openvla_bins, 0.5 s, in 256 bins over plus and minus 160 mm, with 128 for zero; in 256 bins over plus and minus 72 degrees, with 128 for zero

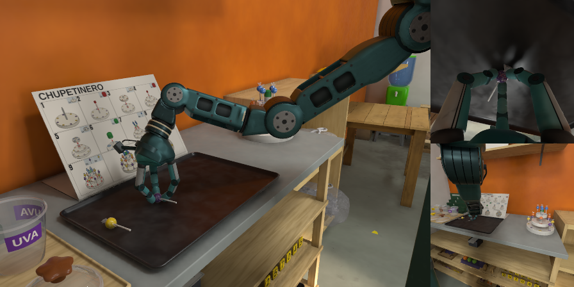R -144 128 835, 0 94 33, 66 -25 71, 18, tips 0 -18 152, 15 8 152, -15 9 152. Base. Camera 1237, -1 -94 -33

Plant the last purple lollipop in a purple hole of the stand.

142 86 138 138 125 140 5 128 128 128 128 128 128 128 128 128 128 128 128
